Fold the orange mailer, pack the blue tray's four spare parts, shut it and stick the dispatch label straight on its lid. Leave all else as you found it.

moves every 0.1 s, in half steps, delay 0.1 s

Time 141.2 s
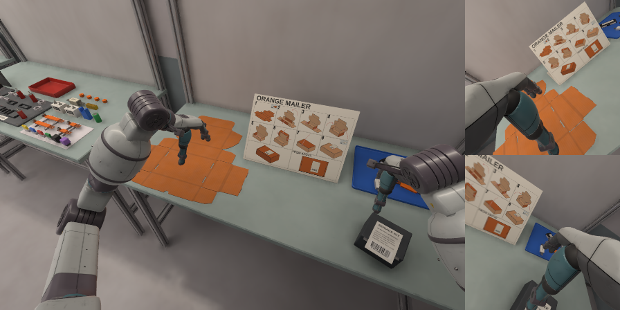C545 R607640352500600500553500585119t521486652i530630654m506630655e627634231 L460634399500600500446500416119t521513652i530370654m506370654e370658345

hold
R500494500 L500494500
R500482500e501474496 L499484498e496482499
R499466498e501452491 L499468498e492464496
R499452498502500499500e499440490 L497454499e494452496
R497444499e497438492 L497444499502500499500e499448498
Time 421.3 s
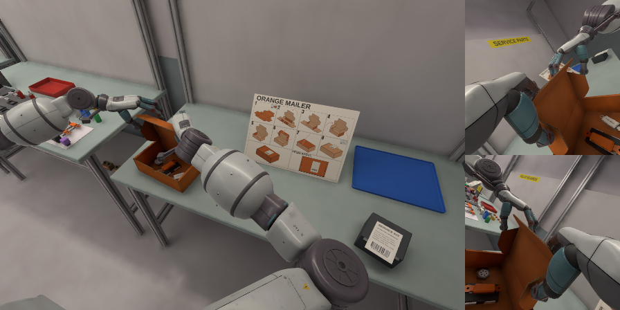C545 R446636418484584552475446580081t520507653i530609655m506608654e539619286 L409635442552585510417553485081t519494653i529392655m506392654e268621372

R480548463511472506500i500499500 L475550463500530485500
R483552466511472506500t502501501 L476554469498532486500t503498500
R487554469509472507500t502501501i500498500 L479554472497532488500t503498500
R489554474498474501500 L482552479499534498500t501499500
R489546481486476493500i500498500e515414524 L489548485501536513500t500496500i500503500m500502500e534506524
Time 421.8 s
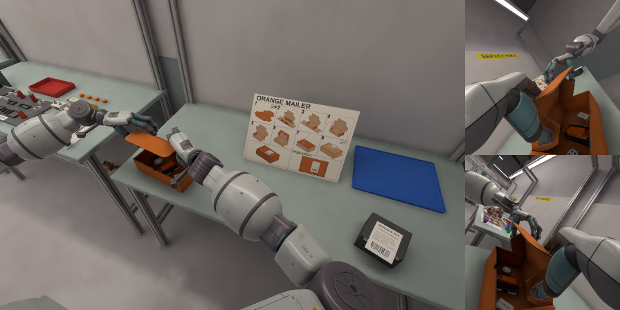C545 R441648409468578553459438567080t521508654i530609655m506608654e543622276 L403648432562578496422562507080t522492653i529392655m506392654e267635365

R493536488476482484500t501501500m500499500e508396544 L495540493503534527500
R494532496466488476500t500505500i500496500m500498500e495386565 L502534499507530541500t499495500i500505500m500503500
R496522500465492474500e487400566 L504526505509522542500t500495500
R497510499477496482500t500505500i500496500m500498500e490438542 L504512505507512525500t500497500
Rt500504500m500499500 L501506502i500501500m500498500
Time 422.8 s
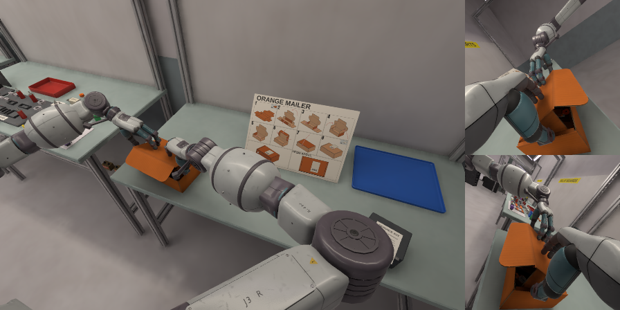C545 R440657405478593528442464573080t521508653i530609654m506608654e543596289 L401657431535593487412538531079t522491653i530391655m506392654e278630375

R533438562499498498500 L491388510499476507500
R528444564497496497500 L490372511497472508500i500501500e476438510
R513474571492492491500 L502392504497468512500e478438510
R498508592484486483500 L528432488496456521500
R484532609476480475500 L549468472496446530500
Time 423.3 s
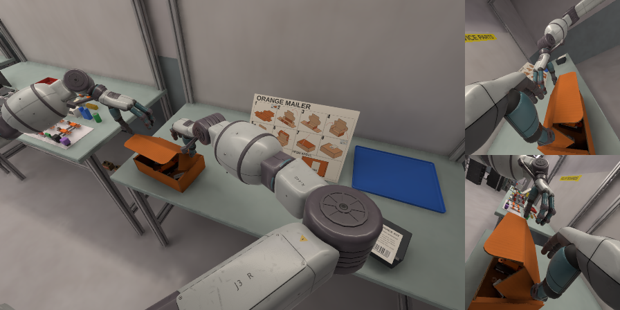C545 R446646421481595523437470572080t521508653i530609654m506608654e539588297 L400631432529596493405529508080t522492653i530391655m506392654e274618377

R476546615473476473500e391508641 L556484467496440532500
R474546605475476474500e384506629 L553484466496440532500
R477548582482480477500e391510606 L548484466496440532500
R480560554488488483500e417520571 L546486471497438529500
R484582524496494491500e452534536 L548494479495436524500
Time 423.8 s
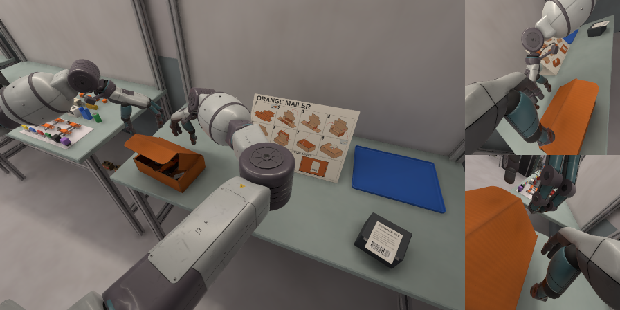C545 R440658446498600500420498561080t521508653i530609654m506608654e513591329 L412627425501600496410500456080t522492653i530392655m506392654e280606384

R484590498 L545506489495434518500
R487562484501500497500 L543514499495432513500
R487528480 L535514500495444509500
R492504486 L519508498498468505500
L504504500
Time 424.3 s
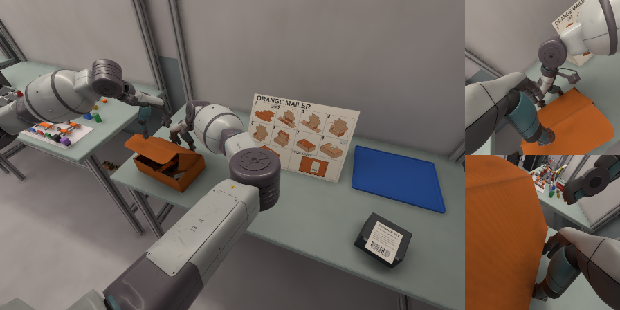C545 R437673445501600499419502559080t521508653i530609654m506608654e507598333 L422628423493599488447486416080t522492653i530392655m506392654e299602393

L500502500
hold
hold
hold
L499500498
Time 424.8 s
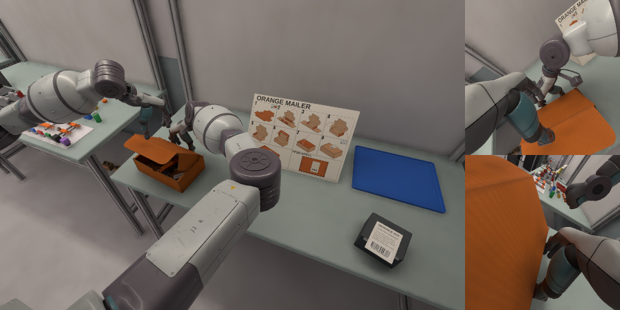C545 R437673444501600499419501559080t521508653i530609654m506608654e507598333 L422629423492599489448486415080t522492653i530392655m506392654e301602394

Rt501500500 L499500498
hold
hold
Rt501500501 L492518486
L481534471
L476544465499502498500
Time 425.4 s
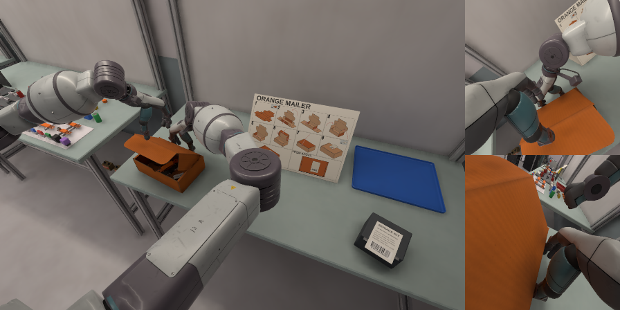C545 R437673444501600499419501559080t521508653i530609654m506608654e507598333 L421630422492599489448486416080t522492653i530392655m506392654e300603393

R497498499t501500500 L477544466503502497500e464516483
L481546471510500493500e456518480
L485542476520500487500
L487540480530500483500
L489536485534500479500
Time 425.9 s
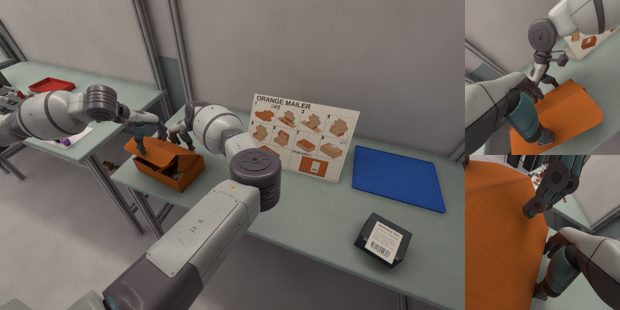C545 R437673444501600499419501559080t521508654i530609654m506608654e508598333 L416641414498600496447496415080t521492653i530392655m506392654e289609388

Rt501500499 L493532490536500478500
L495528493536500478500
L499528498536500478500
Rt501499500 L502530504536502478500t499498500e463538464
L508530514531502480500e477536473
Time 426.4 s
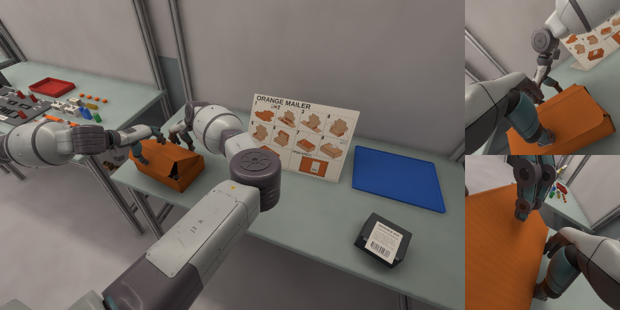C545 R436673444501600499419501559080t522509653i530609654m506608654e508598333 L415648413516595527450531419082t522494653i530392655m506392654e277618379

L515532524522500486500e495532485
L517534530500500500500t500496500
L515530529481500511500t500495500
Ri501500500 L511526521470498517500
L508520514471498519500t500495500
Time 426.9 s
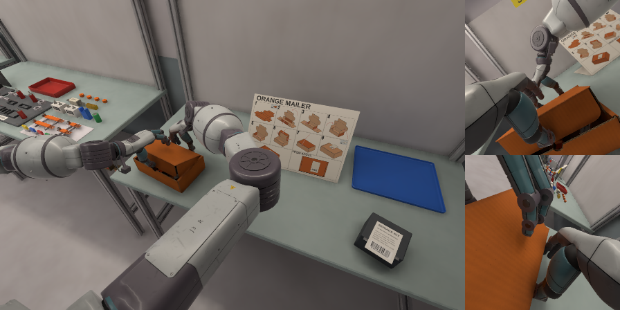C545 R437673444501600499419501559080t521508653i529608654m506608654e507598333 L418656417521592534451540422082t521495653i530392655m506392654e277623378

Ri501499500 L504512509481500512500t501495500
Lt501495500
Rt501499501 L500502504498500501500
Lt501495501
Lt501495501
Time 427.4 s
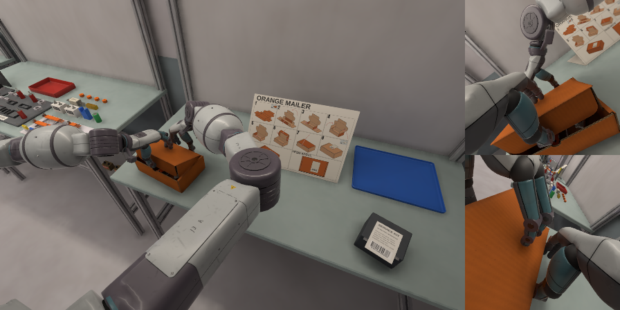C545 R437673444501600499420502559081t521507653i530608654m506608654e507598333 L419659418513597520448524418081t521493653i530392655m506392654e282621381

E498500
Rt502501500 E481501
E453502
Rt502502500 Lt501495500 E425504
E412504
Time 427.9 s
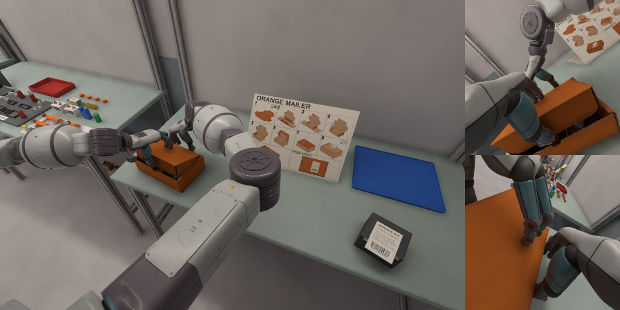C545 R437673444501600499420502559081t521507654i530608654m506608654e507598333 L419659418513597520448524418080t521493653i530392655m506392654e282620381

E422504
Ri501500501
hold
Rt501501499
hold
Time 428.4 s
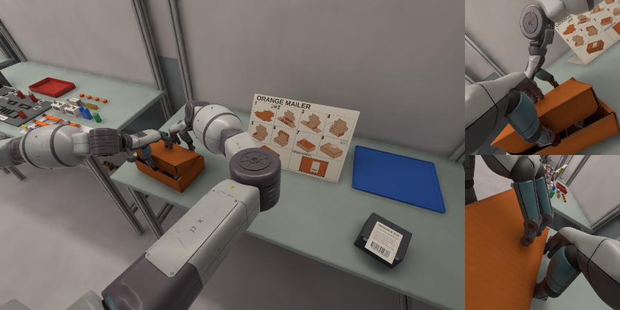C545 R437672444501600499420502559081t521508653i530609655m506608654e507598333 L419659418513597520448524418080t521492653i530392655m506392654e282620381

hold
Lt502495501
Ri500498499
Rt501505500i500500499m500498500 L502502504499500501500t502498501i500498500m500498500
Rt500508501i500497500m500494500 L500504503488500508500t501502500i500495500m500494500
Rt500511501i500494500m500491500 L500508500476500514500t501507500i500491500m500491500
Rt500511500i500491500m500489500 L500510497474500517500t500511500i500490500m500490500e526478522
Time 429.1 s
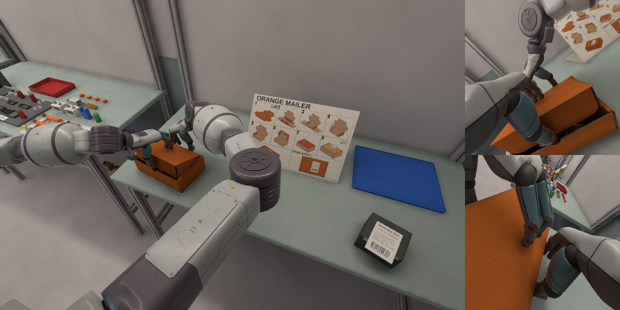C545 R437673444501600499420501559072t521514653i530607655m506604654e507598333 L419659418509598515448517417087t522495654i530388655m506387654e283620382

R504484498500504500500t500510500i500489500m500489500 L497514494474500517500t500509500i500492500m500493501
R520432494504518504500t500509500i500489500m500489500e536452476 L494518492475500515500
R535386489507528507500t501508500i501489500m500490500e558422455 L493518490481500512500t499501500
R543384480510532507500t500507500i500489500m500495500e563420447 L494520489485500511500t499499500i500501500
R545418466512532505500t500502500i500495500m500496500e565432435 L495522490489500506500i500502500m500503500
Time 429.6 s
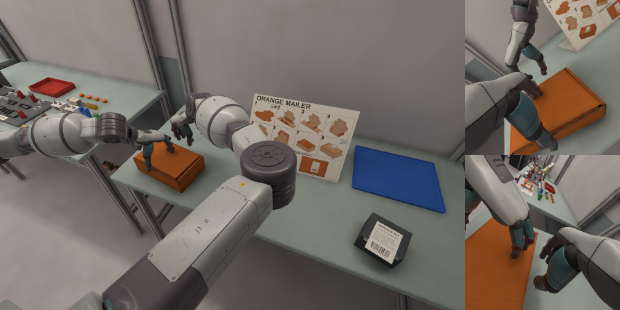C545 R441657443498600502429497570040t521528653i530591655m506587655e514589328 L417662415498600497446496416109t522506654i530378655m506374654e288616386

R560454449514536505500t500502500i500495500e576438415 L497518497493500505500m500505500
R574474432519540503500t501507499i500495499m500496499e581446400 Lm501508501
R579488420520542505500t501500500i500499500m500499500e582468388 L497502500493502505500m500509502
R576492418520540505500t500503500i500498500m500499500 L494476503493506505500m500509502
R575488422521540503500t500498500i500501500m500501500 L491452510494512503500m500510502
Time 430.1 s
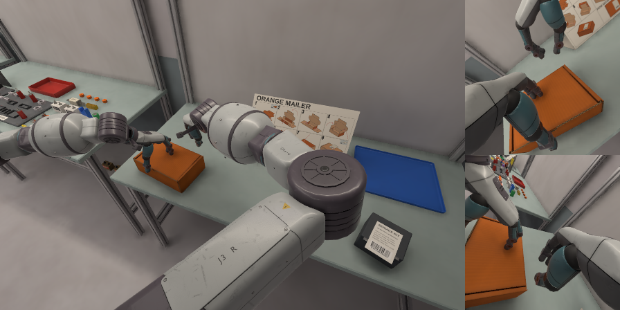C545 R458647427498598519457482588030t522533653i530584654m506583654e533575306 L416662415496600495445494417105t521505654i530380655m506378654e288617386

R579500415520544502500m500501500 L482452522496530502500m500501500
R587494409524550503500i500501500e558568372 L473466538499554501500m500498500
R594492404524552503500e549562371 L467478548499570501500m500497499e460460487
R594492404526550502500e536554378 L465484550500572500500e470464491
R592496406524550500500e526544386 L465486550500572500500e483478495
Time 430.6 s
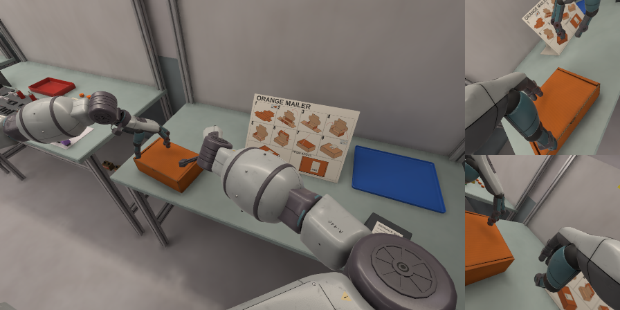C545 R480644404507592538496462592032t522532653i530584654m506584654e549587273 L410653423492600496416491446104t521505654i530380655m506381655e282609384

R591498407524548500500e518536392 L465488550500572500500m500499500e497492500
R593498408524544500500e513526395 L467484551500572500500e513496507
R595502406521540498500e507520389 L465486550500574500500e525502515
R601502402520536496500e502510385 L464486551500578500500e536500520
R605504398520530494500e496500374 L464486551499578501500
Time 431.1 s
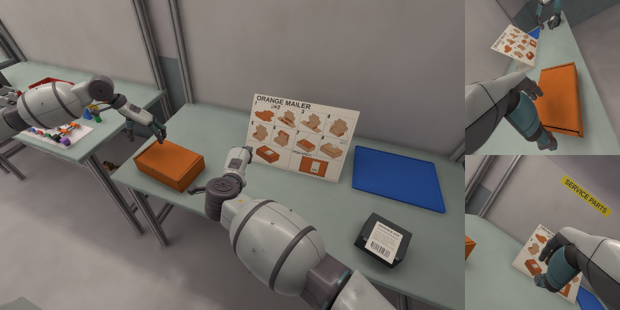C545 R505642380523582552530443577032t522532653i530584654m506584654e554596243 L401650435492600503401492508104t521505654i530380655m506380654e282606385

R609506397518524492500e487492366 L465486550500576503500
R610510395517518491500e479486358 L477490533500552503500
R612510394516514488500e472476360 L489496515499522501500
R609510394515512487500 L499498501
R609508394515512487500
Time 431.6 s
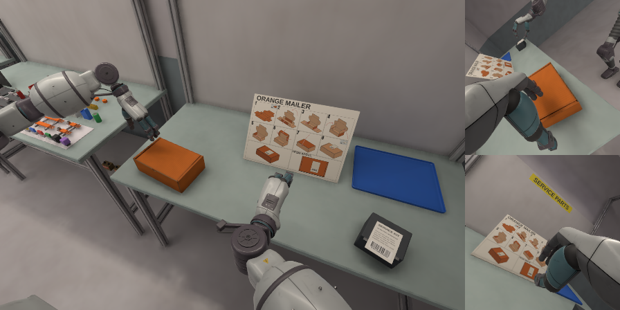C545 R533643353539570560537429560032t522532653i530584654m506584654e550592207 L396647444495600506414492551104t521505654i530380655m506380654e291605390

R609508397515510489500
R609508397515510489500
R609508396516512488500
R609508396516512488500e459476429
R609508396516510488500e461484439
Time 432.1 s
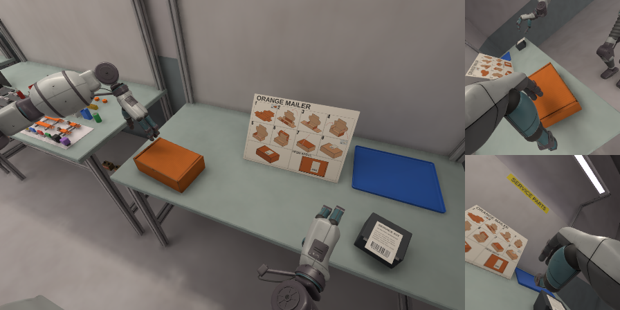C545 R561644326551556565534417545032t522532653i530584654m506584654e539583179 L395647444494600506414492550104t521505654i530380655m506380654e291605390

R608506398516510488500
R597508407515510489500
R583506419511510491500
R552504450508506494500
R522500479
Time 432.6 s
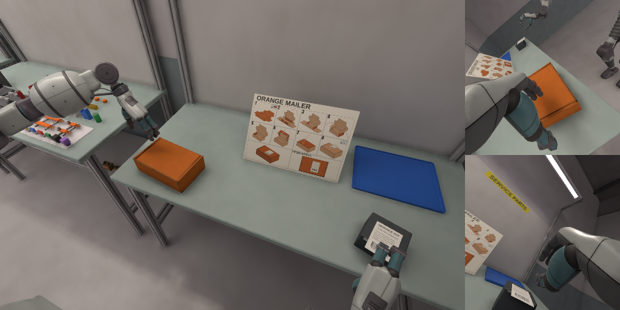C545 R586645302561543566529410532032t522532653i530584654m506584654e531579167 L396647444494600506414492550104t521505654i530380655m506380654e291605390

R503500500500502500500
hold
hold
hold
hold
hold
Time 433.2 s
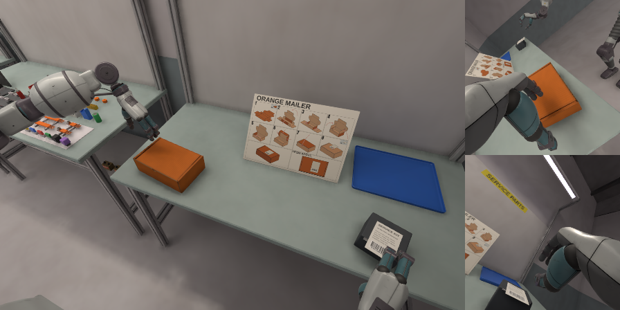C545 R588645301562542566529409531032t522532653i530584654m506584654e530579167 L396647444494600506414492550104t521505654i530380655m506380654e291605390

L499500501
hold
hold
L500500500501500501500
hold
R503512503 Lt500499500i500503500m500503500
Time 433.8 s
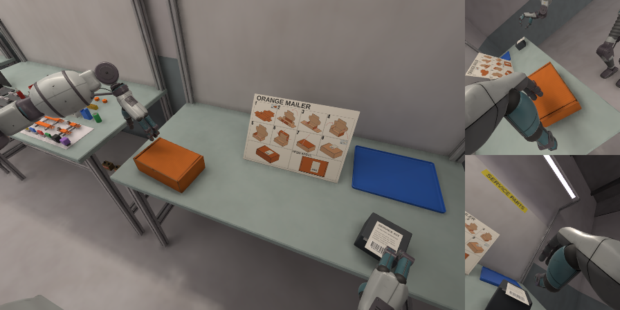C545 R588645301562542566529409531032t522532653i530584654m506584654e530579167 L395647444494600507414491550104t521505654i530380655m506380654e291605390

R507540510 Lt500495500i500506500m500506500
R512564516 Lt500492500i500509500m500509500
R515576519 Lt500490500i500505500m500505500
R518574519500500500500 Lt500497500i500505500m500505500
R521570522 Lt500498500m500504500
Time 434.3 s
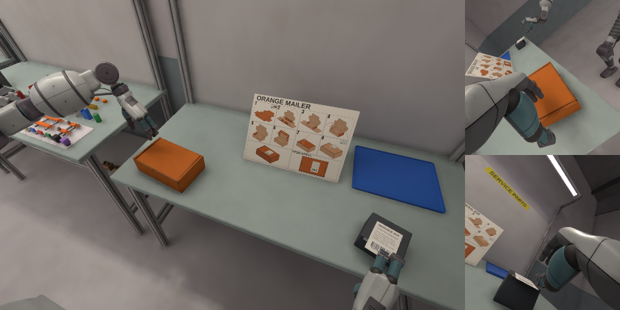C545 R590658304562542566529409531032t522532653i530584654m506584654e536582175 L395647444493600507414491550086t521495654i530388655m506388654e291605390

R521556522 Lt500501500i500501500m500501500
R512532514 Lt500490500i500506500m500503500
Lt500500499i500501500m500501500
Lt500502500i500501500
R499498499 Lt500502500i500498500
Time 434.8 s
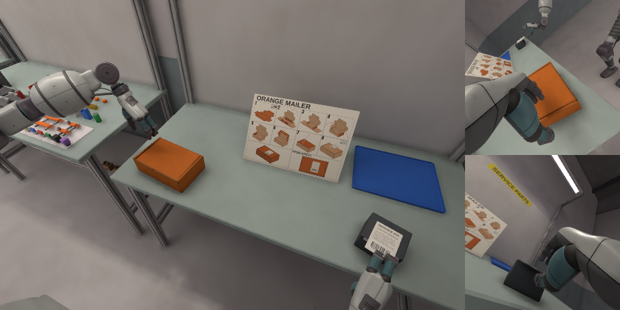C545 R593667308562542567529409531032t522532653i530584654m506584654e542588186 L395647444493600507414491550079t521492653i530393655m506392654e292605390

hold
R501502501m500499500
R510502512t500503500i500497500m500496500 L500500500
R525504526t500504500i500496500m500495500
R533504535i500496500m500495500
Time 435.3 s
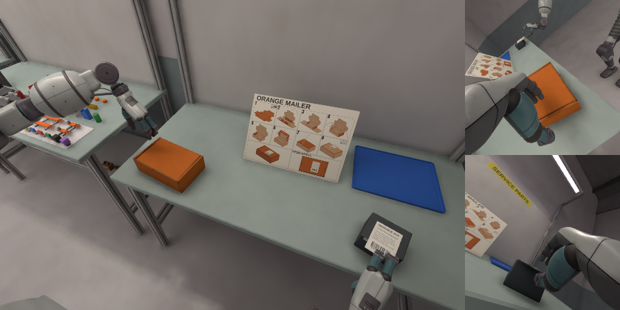C545 R595667309562542566529409531028t522533653i530583654m506582654e542588186 L395647444494600507414491550080t521492654i530392655m506392654e291605390

R533504535t499503500i500496500m500495500
R522500523t499503500i500496500m500495500
Ri500496500m500495500
Rt500503500i500496500m500495500
Rt500503500i500496500m500495500
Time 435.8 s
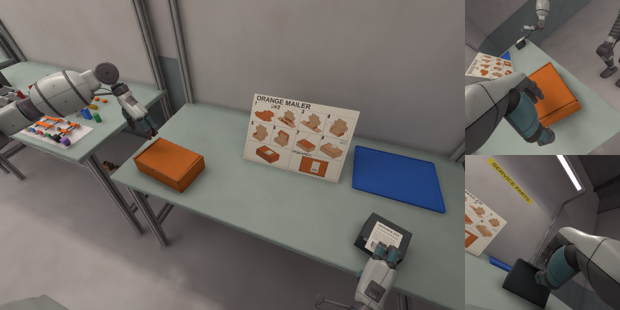C545 R600668315562542566529409531017t521538653i530576654m506574654e545590191 L395647444493600507414491550080t521492654i530392655m506392654e291605390

Rt500503500i500496500m500495500
Rt500503500i500496500m500495500
Rt500503500i500496500m500495500
Rt500503500i500495500m500496500
Rt500504500i500495500
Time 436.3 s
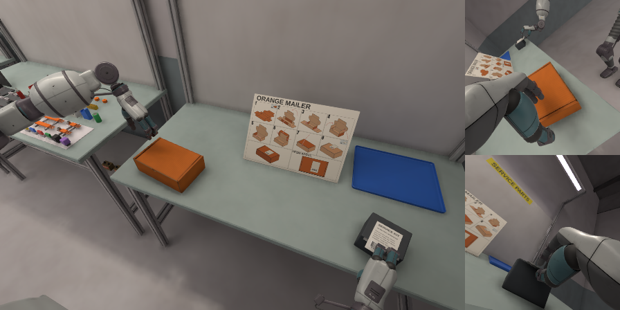C545 R600668315562542566529409531005t521543653i530570655m506566655e545590191 L395647444494600507414491550080t521492654i530392655m506392654e291605390

Ri500495500m500499500
Ri500499499m500498499
Rt501506498i500497498m500496498
Rt501510496i500495497m500495497
Rt501509497i500496498
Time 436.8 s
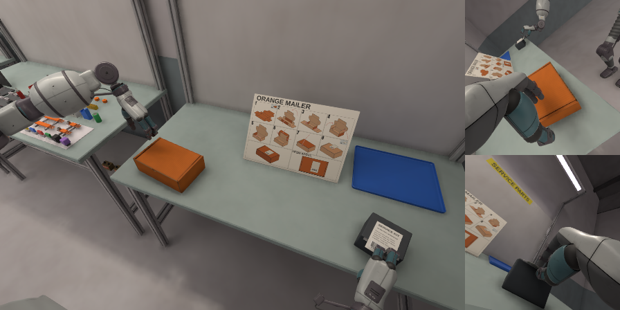C545 R600668315562542566529409531000t522546653i530565654m506565655e545590191 L395647444494600507414491550080t521492654i530392655m506392654e291605390

Rt501509497i500495498m501494497
R493498493t501508498
R484492482
R470478470
R462462459e472480442 Le500500500
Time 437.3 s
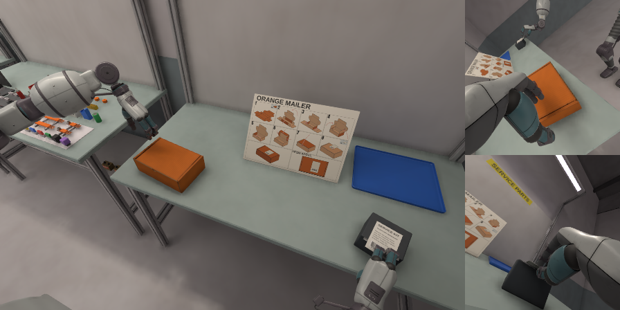C545 R599667313562542566529409531000t522547652i530565653m506564654e544590190 L396647444493600507414491550080t521492654i530392655m506392654e291605390

R467440462
R476422473m500497499
R485414484t500508497
R491414492
R496440496
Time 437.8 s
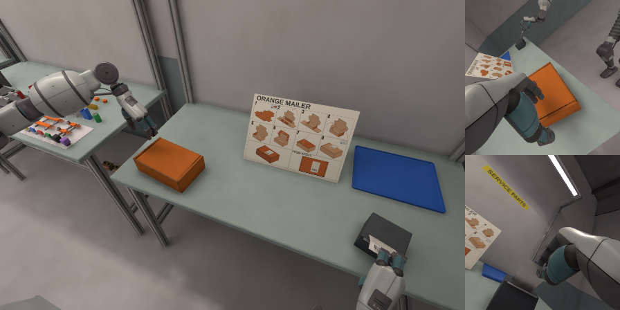C545 R592649306562543566529410531000t522547652i530564653m506562654e535583174 L395647444494600507414491550080t521492654i530392655m506392654e291605390

R497474497t500505499i500498500m500498500
hold
hold
hold
Rt500507498i499497499m500497499
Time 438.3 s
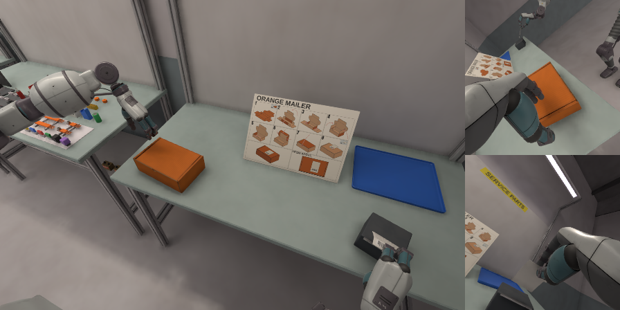C545 R591643305562543566529409531000t522547653i530564654m506562654e532580169 L395647444493600507414491550080t521492654i530392655m506392654e291605390

hold
hold
R500500500
hold
hold
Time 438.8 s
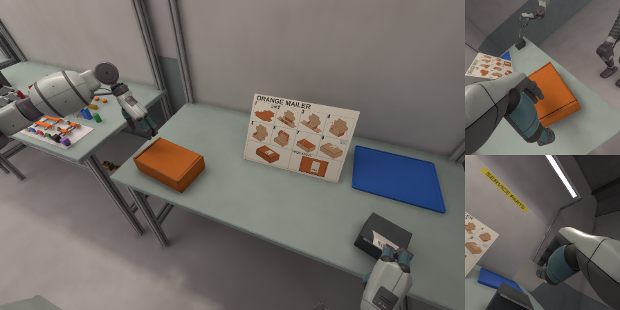C545 R591643305562542566529409531000t522547653i529564654m506562654e532580169 L395647444494600507414491550080t521492654i530392655m506392654e291605390

R449498535500498500500 L521520498
R398496566500496500500e521518530 L542536495
R372496586499496499500e530526544 L535534497
R373494584499496499500t500509497i500496499m500497499e535526557
R373492582t500511496i500495498m500496498e541528570 L500500500
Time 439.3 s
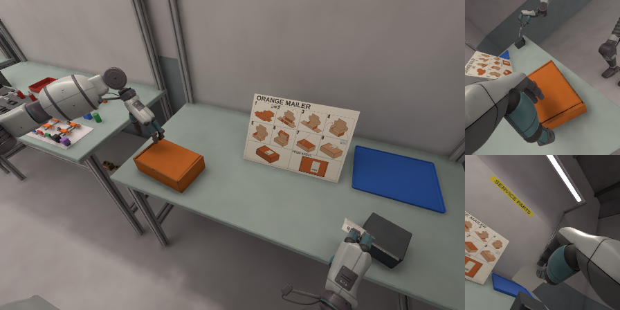C545 R571642319560542567528409532000t522547653i529564654m506562654e536583175 L401652443493600507414491550080t521492654i530392655m506392654e296607391

R373494579501496499500
R373494582500494497500i500495498
R375496583
R375494583500496500500t500509498i500496499
R375496583500496500500t500510497i500495498e537546640 L500502500
